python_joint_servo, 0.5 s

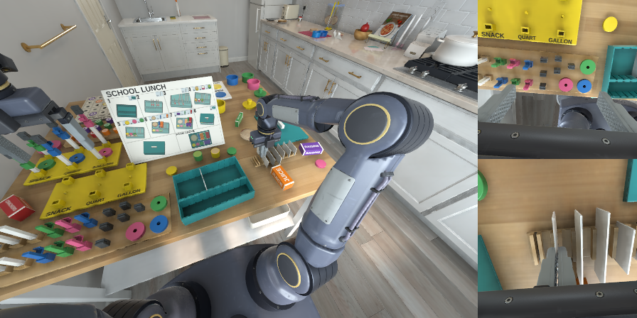R joints -4 19 -5 94 -21 68 5, 456 -270 46, 0 -1 -100, 4 -100 1, 2. L joints -18 9 -5 61 -20 112 5, 401 273 297, 0 0 -100, 0 -100 0, 110. Torso joints 392. Base. Head -19 49. Camera 46 -25 543, 62 -21 -75, -32 -95 0
right.servo_j([-0.065, 0.325, -0.079, 1.649, -0.360, 1.189, 0.093])
right.gripper.move(0.002)
left.servo_j([-0.313, 0.164, -0.094, 1.072, -0.354, 1.963, 0.092])
left.gripper.move(0.110)
torso.move(0.392)
base.move(0.000, 0.000, 0.000)
head.move(-0.323, 0.850)

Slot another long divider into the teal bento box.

right.servo_j([-0.088, 0.291, -0.069, 1.585, -0.352, 1.293, 0.088])
right.gripper.move(0.001)
